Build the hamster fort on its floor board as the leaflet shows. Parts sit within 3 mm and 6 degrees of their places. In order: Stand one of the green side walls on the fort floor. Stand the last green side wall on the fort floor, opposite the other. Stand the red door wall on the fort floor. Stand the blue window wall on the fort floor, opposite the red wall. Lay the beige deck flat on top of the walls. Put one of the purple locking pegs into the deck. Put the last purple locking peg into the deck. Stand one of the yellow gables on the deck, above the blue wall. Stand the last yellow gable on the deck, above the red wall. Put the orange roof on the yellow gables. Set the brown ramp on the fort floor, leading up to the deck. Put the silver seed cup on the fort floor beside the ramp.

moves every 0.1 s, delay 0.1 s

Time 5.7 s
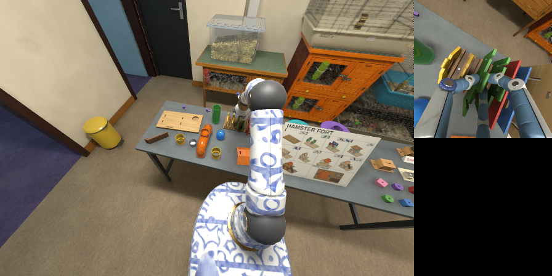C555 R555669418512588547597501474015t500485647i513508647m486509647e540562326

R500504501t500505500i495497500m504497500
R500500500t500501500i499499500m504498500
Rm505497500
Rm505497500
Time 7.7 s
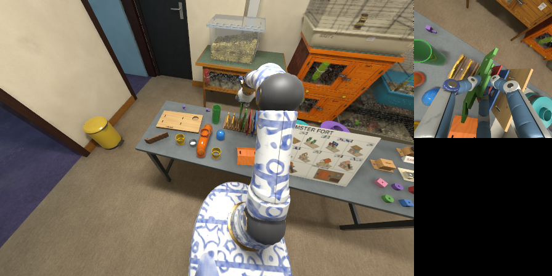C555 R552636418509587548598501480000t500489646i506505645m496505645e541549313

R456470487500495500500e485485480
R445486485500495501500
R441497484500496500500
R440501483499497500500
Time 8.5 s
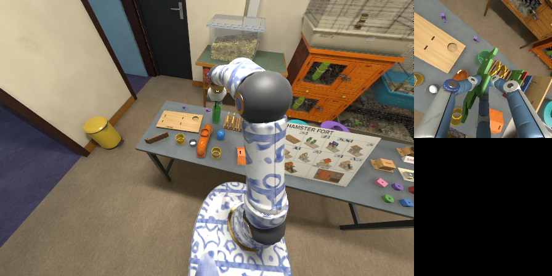C555 R506631404503587549600501491000t500489646i506505645m496505645e523543302

R443519484500496500500
R445522484500496500500
R446525484500496501500
R449526486500496501500
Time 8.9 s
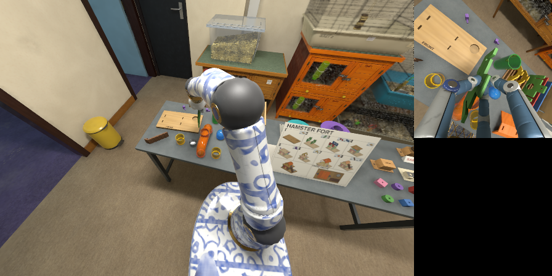C555 R482640397501587549600501497000t500489646i506505645m496505645e511546301

R458523488500496500500
R469518491
R484510494
R495503498
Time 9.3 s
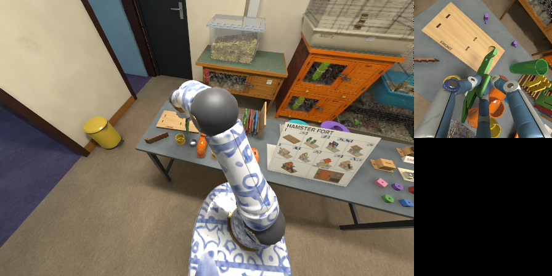C555 R469648393499587549600501500000t500489646i506505645m496505645e503551301

hold
hold
R500499500
B501504499
B502510497
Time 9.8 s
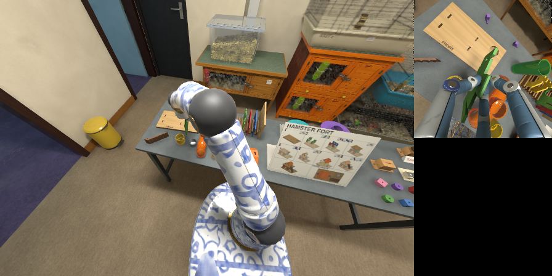C555 R468648393499587549600501500000t500489646i506505645m496505645e502551301

B503518495
B504525492
B506531490
B507537489
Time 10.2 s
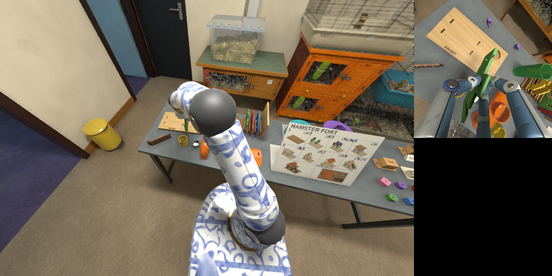C555 R468648393499587549600501500000t500489646i506505645m496505645e503551301

B508542488
B509546486
B509550485
B510553484
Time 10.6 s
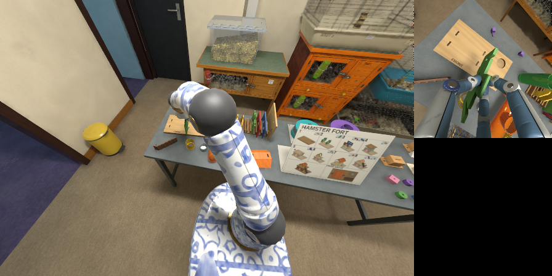C555 R468648393499587549600501500000t500489646i506505645m496505645e502551301

B510555483
B510554483
B510553484
B510552485
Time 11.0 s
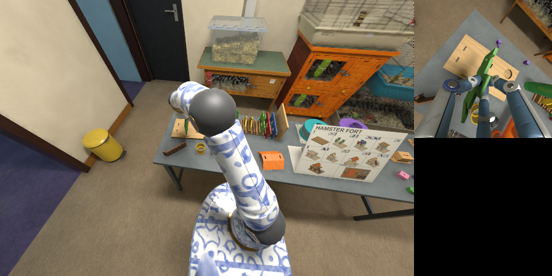C555 R468648393499587549600501500000t500489646i506505645m496505645e503551301

B510550485
B509546486
B508542487
B506536489
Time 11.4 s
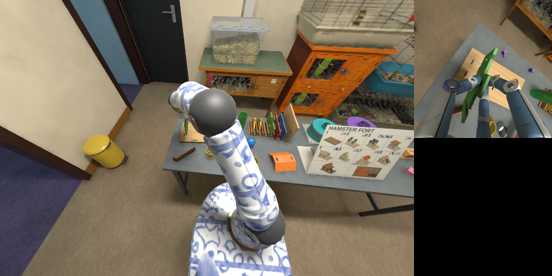C555 R468648393499587549600501500000t500489646i506505645m496505645e503551301

B505530491
B504523493
B503517495
Rt500527480m528480469 B502509497
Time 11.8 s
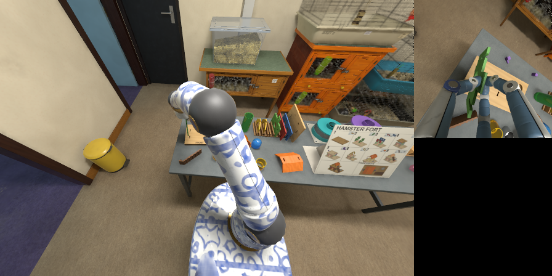C555 R468648393499587549600501500000t500491645i506503645m500504643e503551301

hold
Ri467481467
hold
hold
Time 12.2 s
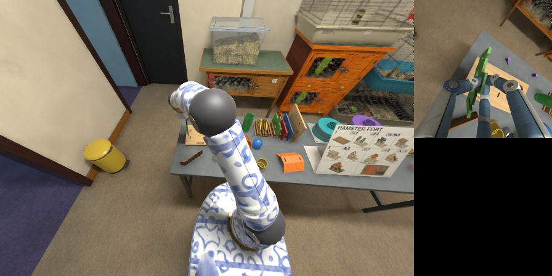C555 R468648393499587549600501500000t500492645i508503646m500504643e503551301

hold
hold
Ri464481465
R500502500
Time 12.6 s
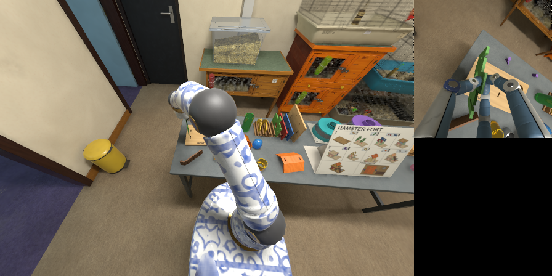C555 R468648393499587549600501500000t500492644i509503646m500505643e503551301

R502516502500501500500
R504531505500502500500
R503537505
R502533503501501501500
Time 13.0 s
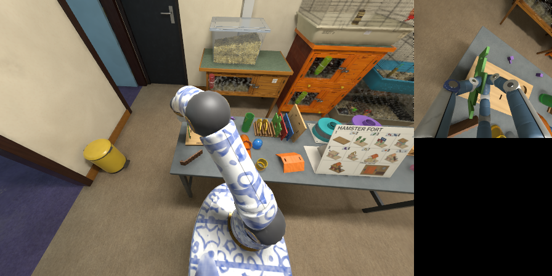C555 R469659394500588548600501498000t500492644i509503646m500505643e499556305

R501520501
hold
hold
hold
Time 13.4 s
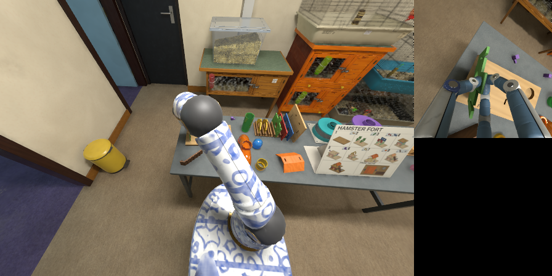C555 R470664395500587549600502498000t500492644i509503646m500505643e497558306

hold
R501498497500506499500
R503496495500511499500
R503496494500513499500
R503497495500511499500
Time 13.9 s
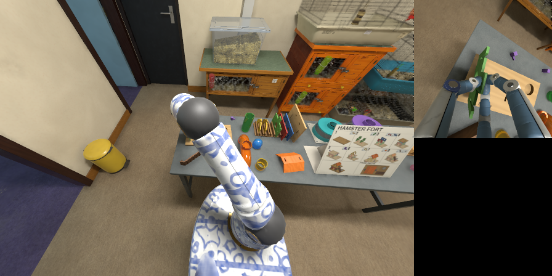C555 R471663393505587549599501488000t500492644i509503646m500505643e493559303

R501498497500507499500
hold
hold
hold
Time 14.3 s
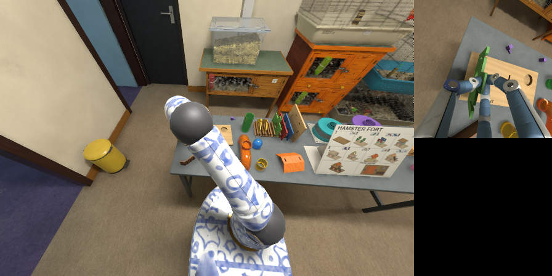C555 R471663392510587548598500479000t500492644i509503646m500505643e491559302

R500502500500500499500
R501505500
R501508500
R501509500
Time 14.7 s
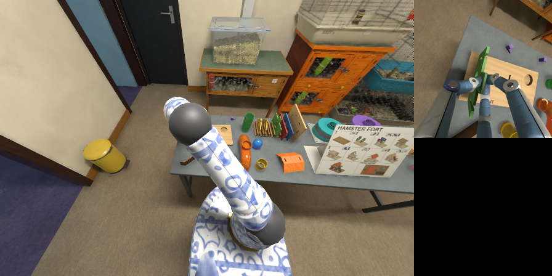C555 R471665392511587548598499479000t500492644i509503646m500505643e490561302

R500510500
R500510500
hold
R500502500
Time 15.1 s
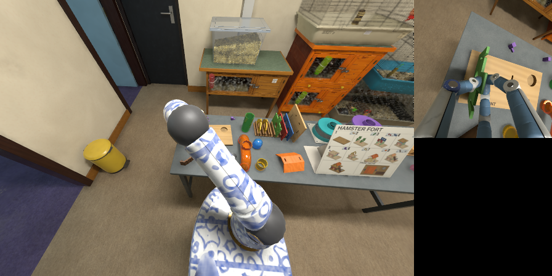C555 R471668392511587548598499479000t500492644i509503646m500505643e489563303

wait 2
Rt500511492i478489482m512488488
Rt500489497i507506500m489501501
Ri508506500
Rt500489497i509508501m488503502
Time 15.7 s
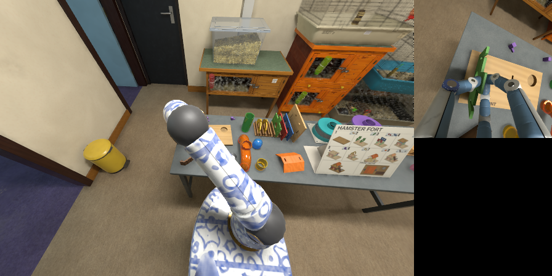C555 R471668392511587548598499479004t500487642i511504645m497505643e489563303

Rt500486498i511507501m487502501
Rt500492503m487506502
Rt500497505m487507502
Rt500502505m493506502
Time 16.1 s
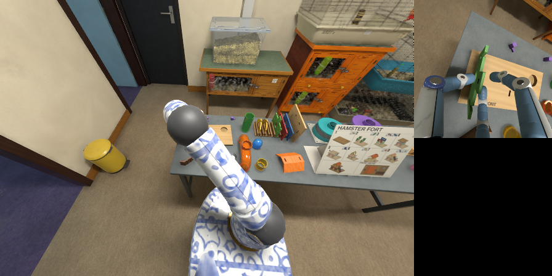C555 R471668392511587548598499479032t500473642i522512646m482509645e489563303

Rt500502503
hold
hold
hold
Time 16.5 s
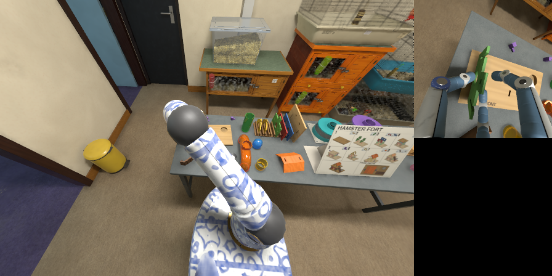C555 R471668392511587548598499479036t500475646i523513646m477513646e489563303

R500484495i498499500m502499500
R503470490t500503499i496498499m503498499
R522470491500499500500t500500501i499500500m501499500
R543480497t500503499i496498499m503498499
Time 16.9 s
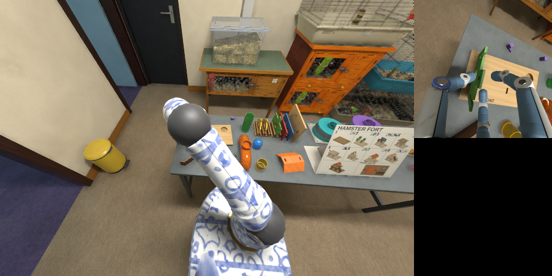C555 R473660390511587549598499479032t500477646i521512646m479512646e493556299

R556489502500499500500t500499501i500500501m500500501e534478502
R561494502500498500500t500499500
R562496503
R563496503499499500500
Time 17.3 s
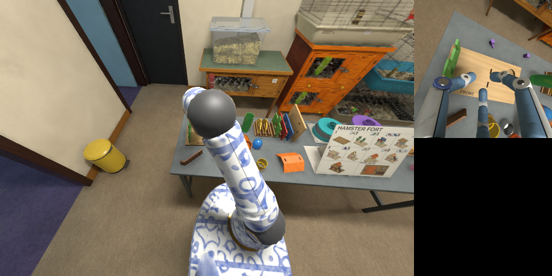C555 R496656390509587549598500482032t500476647i521512647m479512647e508547300

R563495503499499500500
R563495503
R563496503500498500500
R563496503
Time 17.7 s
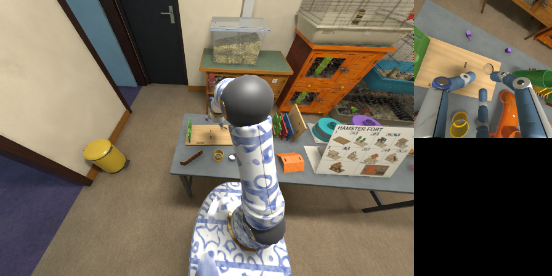C555 R523654392508587548599500483032t500476647i521512647m479512647e525543303

R564495503
R563495504499499500500
R563496504499498500500
R564496503500498500500
